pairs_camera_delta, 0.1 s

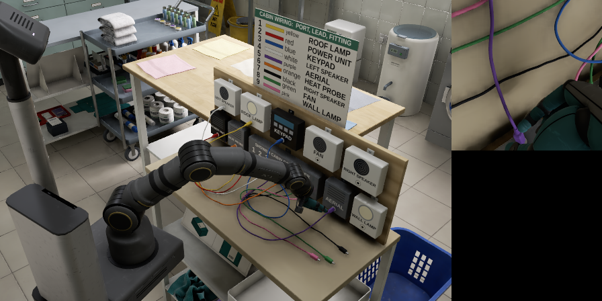R 308 190 1430, 84 49 25, -35 13 93, 8, tips 13 25 104, 13 54 105, 6 37 62. Base. Camera 1054, -1 -83 -56

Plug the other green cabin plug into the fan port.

position x=-6 y=+6 z=-30 rotation rx=+9.7 ry=+15.3 rz=+8.5 grip=-1 thumb thumb_x=+1 thumb_y=+0 thumb_z=+0 index index_x=+0 index_y=+0 index_z=+0 middle middle_x=+0 middle_y=+0 middle_z=+0 | base forward=+0 left=+0 turn_left=+0.0
